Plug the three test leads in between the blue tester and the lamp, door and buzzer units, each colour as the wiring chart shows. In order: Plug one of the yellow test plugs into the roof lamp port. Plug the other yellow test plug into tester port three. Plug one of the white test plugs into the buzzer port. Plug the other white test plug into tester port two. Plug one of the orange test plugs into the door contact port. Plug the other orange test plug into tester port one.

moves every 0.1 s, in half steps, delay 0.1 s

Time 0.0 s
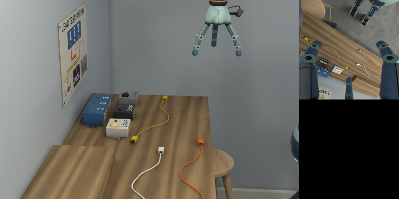C520 R558605659499600500495500400142t500418647i571541647m429541647e641524649

hold
B501502500
B504507499
B508515498
B512522496
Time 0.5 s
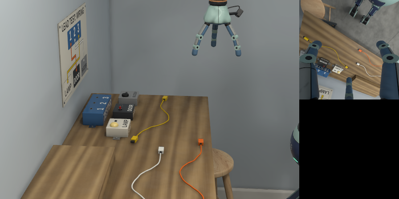C520 R556605656499600500495500400142t500418647i571541647m429541647e640524646

B515527495
B517531495
B518533495
B518532495
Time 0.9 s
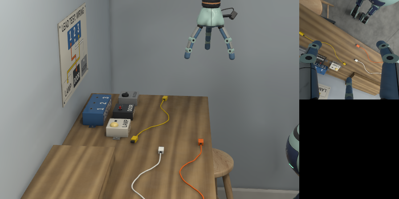C520 R550605646499600500494500400142t500418647i571541647m429541647e634524637

B517530495
B515527496
B512522497
B508516497
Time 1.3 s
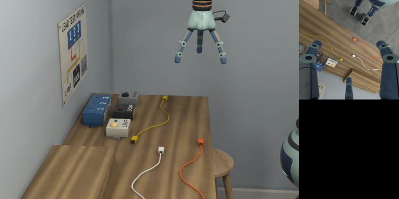C520 R541605634499600500492500400142t500418647i571541647m429541647e624524622

B504509498
hold
hold
hold
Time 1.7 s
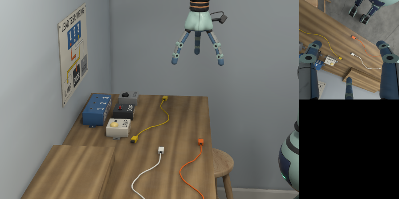C520 R540605632499600500492500400142t500418647i571541647m429541647e623524620

hold
hold
R496508500497512501500t500511500i491495500m509495500
R488516503494528504500t500512500i490494500m510494500
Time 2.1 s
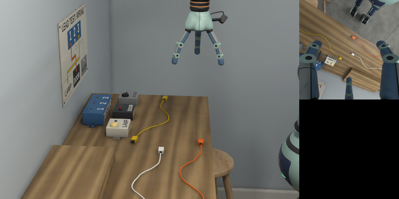C520 R540605632499600500491500400142t500418647i571541647m429541647e623524620

R480524504491546505500t500511500i490495500m510495500
R476532504489560506500t500507499i491495499m509495499
R474538504486568507500t500506500i491495500m509495500
R472540505484572506500t500505500i491494500m509494500
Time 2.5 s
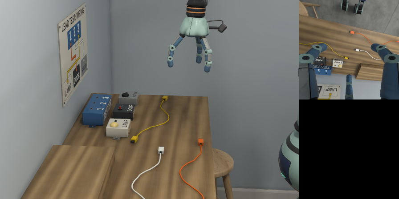C520 R534612633493599492449490414114t500434647i556532647m444532647e619524620

R469540505481574502500t500506500i490494500m510494500
R469540505479572502500t500507500i490494500m510494500
R469542505478574501500t500508500i490495500m510494500
R471540506477572498500t500508500i490494500m510494500
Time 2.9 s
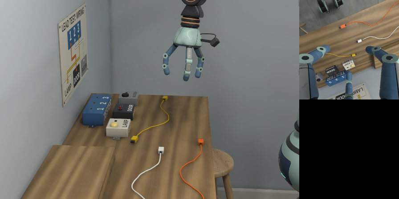C520 R527621634485597483412479457091t500441647i545526647m455526647e612526622

R471540506475572497500t500508500i490494500m510494500
R469542505474572495500t500508500i490494500m510494500
R470542504472570494500t500508500i490494500m510494500
R470542504471570491500t500511500i495497500m505497500
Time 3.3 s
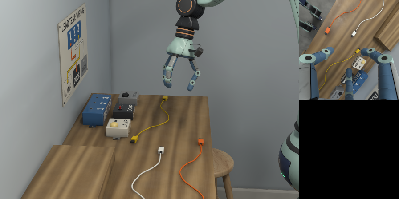C520 R521629634479594475402480506071t500450647i535520647m465520647e606527625

R472540505469568490500t500512500i495497500m505498500
R471540506467568489500t500512500
R471542506466568487500t500503499i493496498m507496498
R470542504467566485500t500511497i484491494m516490494
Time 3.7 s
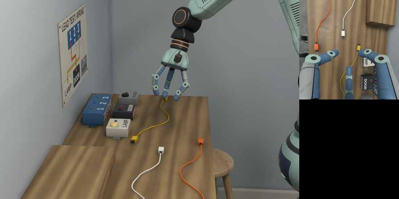C520 R514638635471589465419496558053t500463647i529517647m471517647e597531629

R469540505465564484500t500504499i496498499m504497499
R469540505462564482500t500510498i492496497m508495497
R470542504461562480500t500498502i509505503m491506503
R472542505461562480500
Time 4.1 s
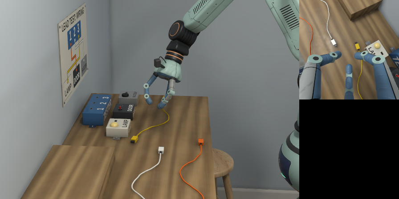C520 R507646636464583457457526586033t500471645i520511644m480511644e588536634

R472542505460560477500i509505503
R472542505458558476500
R470542504458556476500
R472540505458552476500
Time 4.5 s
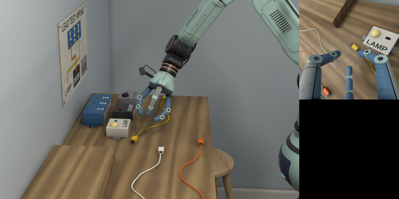C520 R499657636457574449510560579049t500467647i528516647m472517646e576546642

R474534504462544478500
R479528503467538480500
R485520504476528485500
R490514502484518491500
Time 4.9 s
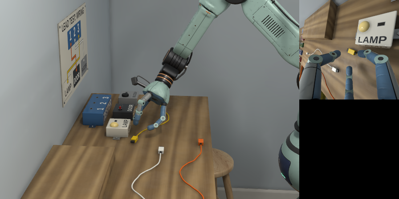C520 R494662637453568444538573557049t500467647i529516647m472517646e571551645

R496508500493508497500
hold
R500500500500500500500
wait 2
R496504494499500502500t500506500i495497500m504497500
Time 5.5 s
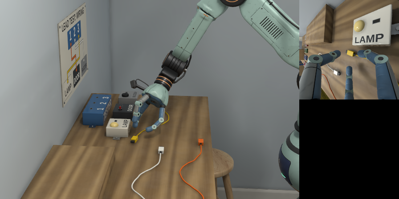C520 R493663637452567443544574551049t500467647i529516647m472517646e569554647

R491508487497502503500
R488510483494502504500t500506500
R486512483496502505500t500506500i495497500m504498500
R486512483496502505500i496498500m504498500
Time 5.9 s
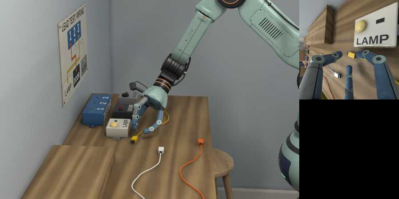C520 R492665635450565442543576548040t500473647i524514647m475514646e567555646

R489514482496502505500m504498500
R491518485496502505500t500504498i495497498m504497498
R493522490t500500499i499499500m502499500
R498520495t500499500
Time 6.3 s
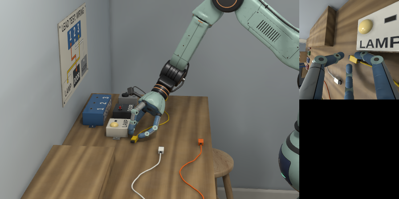C520 R489669631447561441541579545028t500478646i519511646m480511646e563560646

R499516497499500502500t500503501i497498501m502499501
R501510498m503498500
R500506500t500505500i495498500m504498500
Rt500505500i495498500m504498500
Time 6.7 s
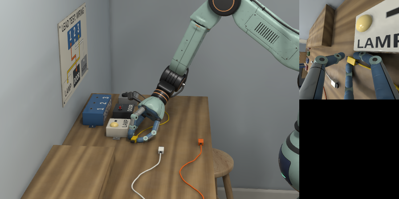C520 R489671630447560441540580545025t500480647i518509647m481510646e562561647

R500504500t500505500i495498500m504499501
R500506500t500505500i499501500m500502500
Rt500502498i495499497m504500498
Rt500504497i491497495m509498496
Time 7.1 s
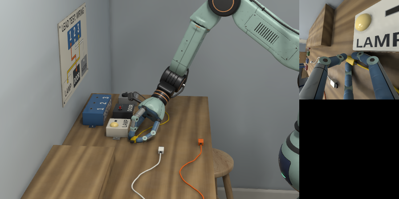C520 R489672631446560441540580545016t500487647i516506647m483507647e562562647

hold
Rt500505498i488496495m512497495
Rt500504498i488496495m512497495
hold
